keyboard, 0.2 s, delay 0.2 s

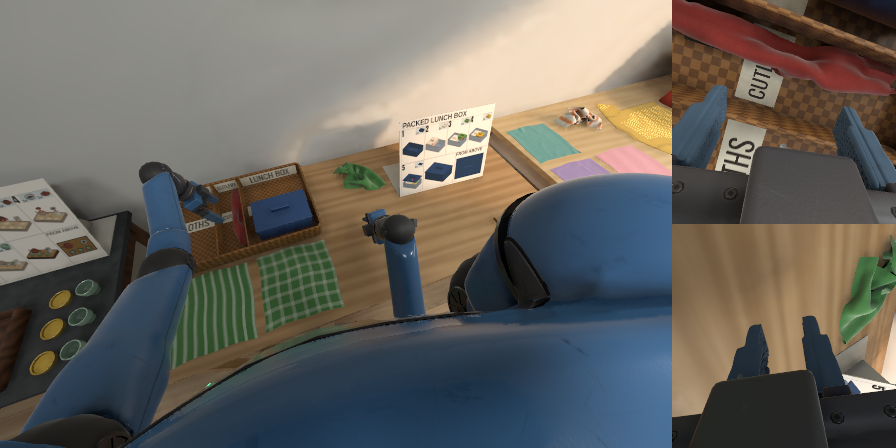R 111 646 393, -17 81 56, -31 -58 75, 32. L -442 680 475, 29 95 13, 46 -2 -89, 92. Base. Camera 1536, 0 85 52, 100 0 0

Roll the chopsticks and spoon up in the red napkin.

L> a1 f1 i1 e2
